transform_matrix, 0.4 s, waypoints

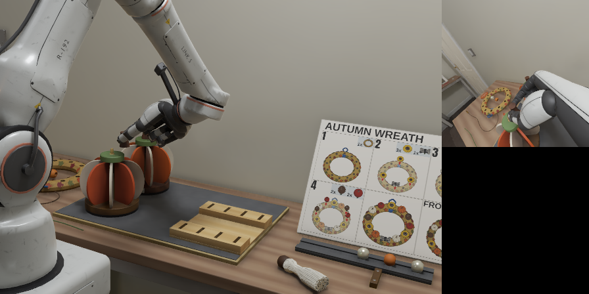R 601 175 1007, -27 77 -57, 94 33 0, 4, tips 20 50 176, 22 86 178, 9 64 89, -14 61 80, -31 59 72. Base. Camera -471 -625 1365, 86 43 -27, 46 -89 5
matrix: -0.187 0.944 -0.272 0.601 0.542 0.330 0.773 0.175 0.820 -0.003 -0.573 1.007; gripper: 0.004; thumb: 0.020 0.050 0.176; index: 0.022 0.086 0.178; middle: 0.009 0.064 0.089; ring: -0.014 0.061 0.080; little: -0.031 0.059 0.072
base: 0.000 0.000 0.000

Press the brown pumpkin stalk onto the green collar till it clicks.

matrix: -0.219 0.927 -0.304 0.581 0.536 0.375 0.757 0.196 0.815 0.003 -0.579 1.015; gripper: 0.000; thumb: 0.022 0.064 0.172; index: 0.024 0.073 0.174; middle: 0.009 0.063 0.090; ring: -0.015 0.062 0.079
